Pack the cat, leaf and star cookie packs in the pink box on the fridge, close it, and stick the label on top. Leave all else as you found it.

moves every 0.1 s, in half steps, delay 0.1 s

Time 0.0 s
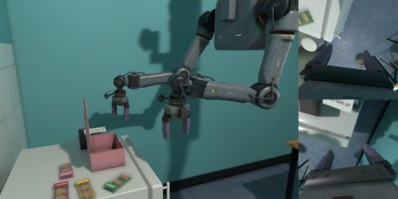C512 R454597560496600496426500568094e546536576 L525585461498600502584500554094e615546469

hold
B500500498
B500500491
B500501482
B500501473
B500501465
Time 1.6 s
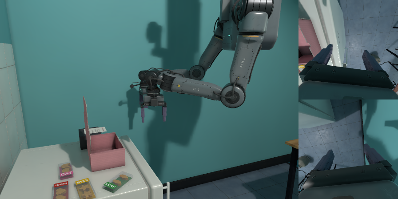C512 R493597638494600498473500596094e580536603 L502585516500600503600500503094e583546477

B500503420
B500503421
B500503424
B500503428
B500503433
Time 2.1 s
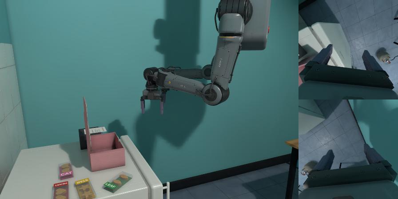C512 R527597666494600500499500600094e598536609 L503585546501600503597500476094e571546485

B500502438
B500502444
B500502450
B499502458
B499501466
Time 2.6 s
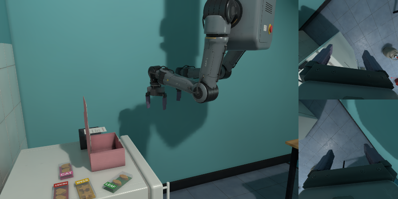C512 R559597681494600501521500598094e617536610 L509585569501600502589500455094e562546496

B500501474
B501501483
B500500492
hold
hold
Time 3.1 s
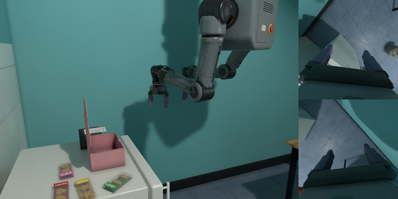C512 R569597684494600501528500596094e624536609 L512585577501600502586500449094e559546500

hold
hold
hold
L496506489503518507482
L489512471504540513500
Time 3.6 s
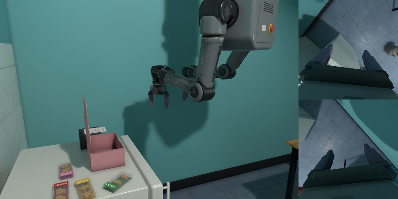C512 R569597684495600502528500596094e624536609 L512585576500600503583502444094e560546499

L483520444503554517500
L476528424502564521500
L473530409498566520500
L471528400494566519500
L469524398492566519500
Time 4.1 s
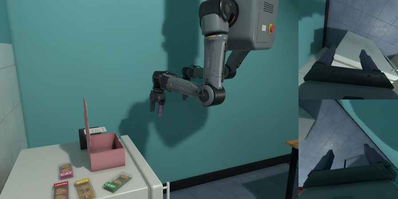C512 R570597684495600501528500596094e624536609 L505592555485599508537513408076e567546478

L467522398488566518500
L467518398485566515500
L468514396481564515500
L468512396479564512500
L466508393475566511500e504484452
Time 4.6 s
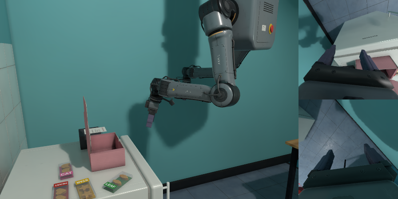C512 R570597684495600501528500596094e624536609 L497597529475597506480501402076e574543465

L468504396474566509500e490482447
L466500393472566509500e481478443
L468500394471564504500e475476442
L468500394467564502500e464468434
L466496393465564499500e454458425
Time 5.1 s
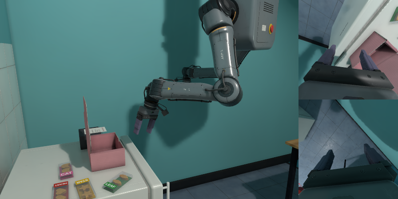C512 R570597684495600501528500596094e624536609 L488597500470595498427476436076e572538450

L468496394466562497500
L470496394465560493500
L471498392463560491500
L469502392464560489500
L471506390462558484500
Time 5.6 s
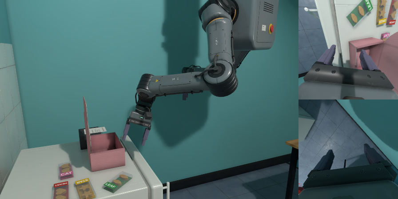C512 R570597684495600501528500596094e624536609 L479597470470594484405469499076e557522429

L472516396459556480500
L472526405460554478500
L478530426467544479500
L487530453475530483500
L494518478486516489500
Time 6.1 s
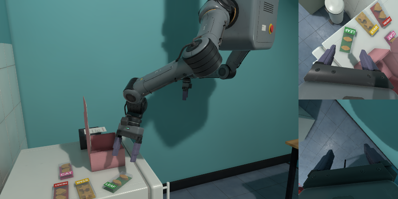C512 R569597684495600501528500596094e624536609 L472603444476590464415498553076e537504420

L497506495
hold
hold
L495526493
L491552484502500502500
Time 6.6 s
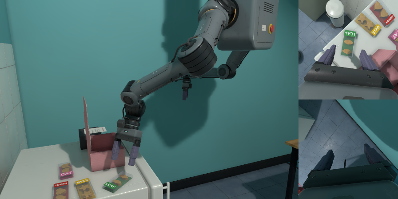C512 R570597684495600501528500596094e624536609 L471605443476590463416500555076e536504421

L487562481
L488558479
L489546484
L492534488
L495518493
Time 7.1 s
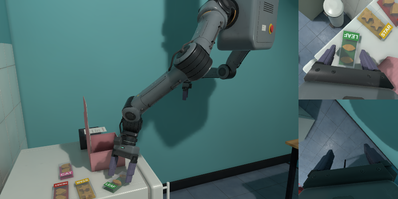C512 R570597684495600502528500596094e624536609 L468621438476590464416500555076e534509426

hold
hold
hold
L500500500500500500473
hold
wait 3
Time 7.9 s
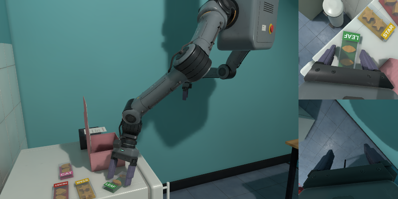C512 R570597684495600501528500596094e624536609 L468621438476590464416499555069e533509426

hold
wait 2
L500494500500500500493
L500472502500500500504
L497446504498506500500
L494424511492524498500e492448470
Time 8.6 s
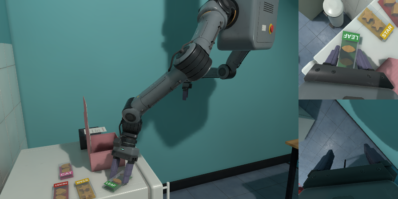C512 R570597684495600501528500596094e624536609 L468617438475590464417499555053e533505423

L493414525489542496500e480432469
L489424545487554493500e465432483
L484440562486560489500e456444497
L480454569488562487500
L478466571491562486500
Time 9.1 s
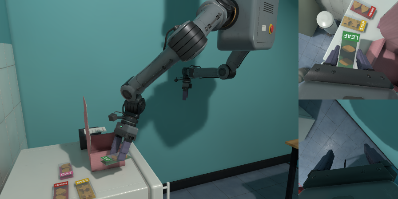C512 R570597684495600501528500596094e624536609 L465597449465588468450511586053e524489420

L478474571493560486500
L477478573495560487500
L478482571497562485500
L478484567501562486500
L477486563502560488500
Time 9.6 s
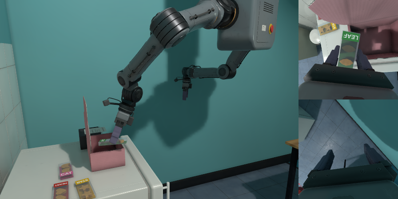C512 R570597684495600502528500596094e624536609 L459591469462591485508520598053e512480425

L478488561504560491500
L480490557506562491500
L481492553508562491500
L481496545511560494500
L484500540515560495500
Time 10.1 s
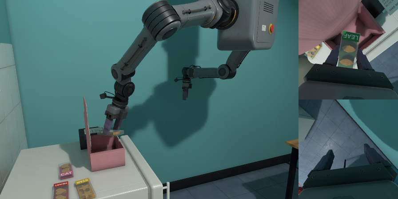C512 R570597684495600501528500596094e624536609 L454588483468594507558513580053e509477427

L484508529519558498500
L481518523521554498500
L484526511518544500500
L487528505514532501500
L494520501508518500500
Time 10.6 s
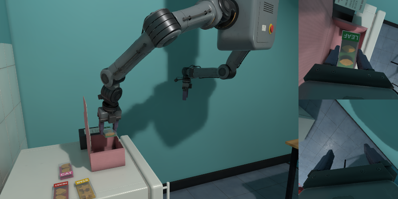C512 R570597684495600502528500596094e624536609 L449592491483591538592501540053e510486429

hold
hold
hold
hold
L492524490500500502500
L485550483
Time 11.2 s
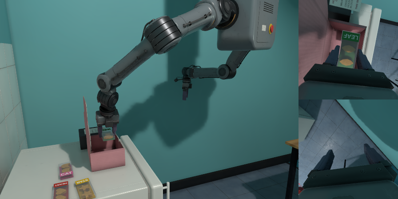C512 R570597684495600501528500596094e624536609 L448594491485590541594500535053e510487430

L489568485
L490574490
L495574495
L498568500
L500556500
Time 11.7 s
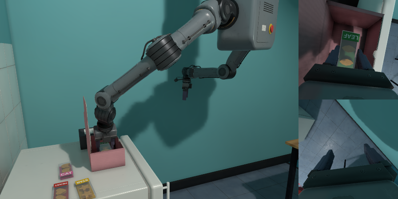C512 R570597684495600502528500596094e624536609 L445613488485590541594500535053e511505440

L500538500
L500518500
L500506498
hold
hold
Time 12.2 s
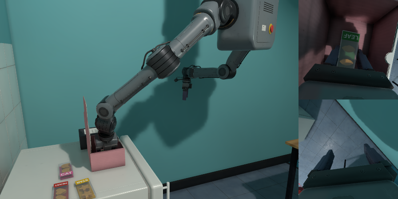C512 R570597684495600501528500596094e624536609 L445620488485590541594500535053e511509444

L500500500500500500500
hold
hold
hold
L500500500500500500523
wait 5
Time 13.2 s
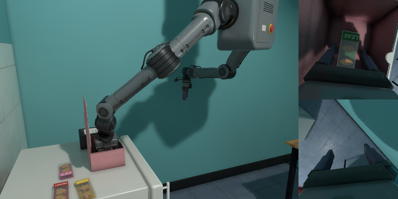C512 R570597684495600501528500596094e624536609 L445620488485590541594500535076e511509444

L500498500
R499490504511500506500 L500474500
R499476506524500513500 L500442498500502502500
R497462504533500521500 L501414494497502504500
R495448507538500526500 L507400497499500506500
R494450509536502524500 L504408503500500502500
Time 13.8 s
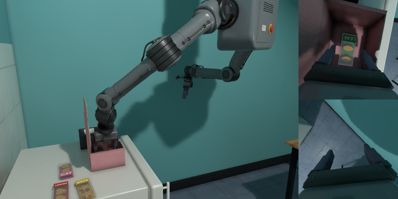C512 R569592685485597517529488595094e629540602 L445609487483590541594502534076e511499436

R493464507527502520500 L499428504501500494500
R493480507516500511500 L495456503
R497492504
R502500500502500500500 L502500500500502498500
hold
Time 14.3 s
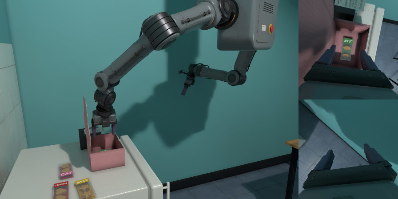C512 R568583687472589537532472591094e634544593 L446593488484590541594501534076e509485430

L498500500
hold
hold
hold
hold
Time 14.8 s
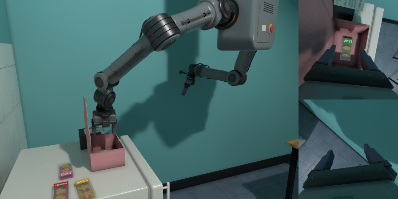C512 R568584687472589537532472591094e634544592 L445593488485590541594500534076e509485430

hold
Re502508502 Le503504496
hold
Re502512502 L500498500e499498496
R500498502e501514504 Le497494495
Re501518504 Le495494497
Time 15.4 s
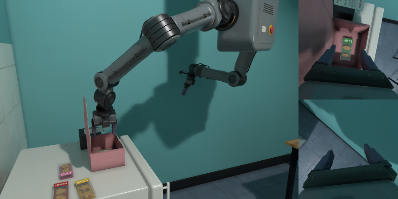C512 R568584687472589537532472591094e635545593 L445593488485590541594501534076e509485430

Re501518504 Le495492497
Re499518504 Le495492497
Re499520504 Le492488498
Re501522504 Le489482502
Re501524506 L498498500e480468510
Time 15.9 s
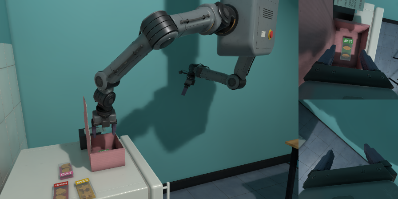C512 R568583687472589537532472591094e635552594 L445593488485590541594501534076e507482429

Re501524506 Le469450522
Re500526508 L500500502e464444536
Re500526508 Le473458533
Re500528508 L500500502502500500500e485476522
R500498500e498528510 Le493486513
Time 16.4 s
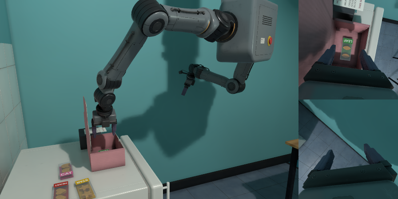C512 R568583687472589537532472591094e635559596 L445593488485590541594501534076e499471437

Re498528510 L500500498e498492512
Re498528510 Le500494510
Re500530510 Le500496508
Re498528512 Le502498509
Re496528511 Le503498507
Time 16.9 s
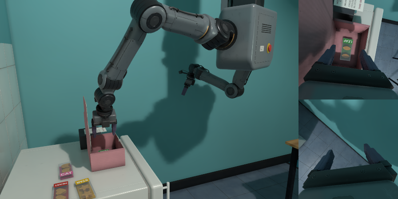C512 R568583687472589537532472591094e635567600 L445593488485590541594501534076e499469439

Re496528511 Le505500507
Re495526513 Le505500507
Re496524511 Le505502505
Re496524511 Le507502505
Re495524513 Le507502505
